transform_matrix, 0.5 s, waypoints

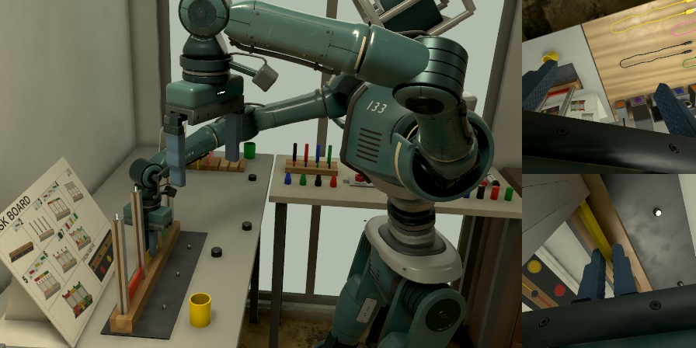R 591 -145 73, 0 0 -100, -87 50 0, 10. L 495 355 490, 0 0 -100, 70 71 0, 110. Base. Camera 564 1068 763, -19 -91 -37, -98 19 3
right matrix: -0.498 -0.867 0.004 0.591 -0.867 0.498 0.004 -0.145 -0.005 -0.001 -1.000 0.073; gripper: 0.010
left matrix: -0.709 0.705 0.004 0.495 0.705 0.709 -0.003 0.355 -0.005 0.000 -1.000 0.490; gripper: 0.110
base: 0.000 0.000 0.000

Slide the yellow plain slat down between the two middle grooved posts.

right matrix: -0.497 -0.868 0.002 0.591 -0.868 0.497 0.000 -0.145 -0.001 -0.002 -1.000 0.070; gripper: 0.020
left matrix: -0.709 0.705 0.002 0.496 0.705 0.709 -0.003 0.354 -0.004 -0.001 -1.000 0.489
